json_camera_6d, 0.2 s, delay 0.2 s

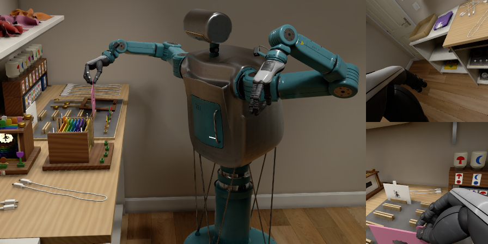R -400 -183 2187, 4 89 -46, -100 1 -5, 0, tips 15 41 124, 24 53 125, 6 54 125. L 237 -48 1486, 0 95 30, 52 -25 81, 96, tips 15 12 123, 21 -106 124, 4 -106 125. Base. Camera 638, 1 -96 -30
{"right": {"position": [-0.400, -0.183, 2.187], "rotation": [0.040, -0.463, -0.885, -0.999, 0.013, -0.052], "gripper": 0.000, "thumb": [0.015, 0.041, 0.124], "index": [0.024, 0.053, 0.125], "middle": [0.006, 0.054, 0.125]}, "left": {"position": [0.237, -0.048, 1.486], "rotation": [-0.851, -0.160, 0.500, 0.525, -0.251, 0.813], "gripper": 0.096, "thumb": [0.015, 0.012, 0.123], "index": [0.021, -0.106, 0.124], "middle": [0.004, -0.106, 0.125]}, "base": [0.000, 0.000, 0.000]}

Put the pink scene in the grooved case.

{"right": {"position": [-0.409, -0.188, 2.114], "rotation": [0.037, -0.468, -0.883, -0.999, 0.014, -0.049], "gripper": 0.000, "thumb": [0.017, 0.057, 0.118], "index": [0.022, 0.046, 0.122], "middle": [0.006, 0.048, 0.122]}, "left": {"position": [0.237, -0.048, 1.486], "rotation": [-0.851, -0.160, 0.500, 0.525, -0.252, 0.813], "gripper": 0.096, "thumb": [0.015, 0.012, 0.123], "index": [0.021, -0.106, 0.124], "middle": [0.004, -0.106, 0.125]}, "base": [0.000, 0.000, 0.000]}
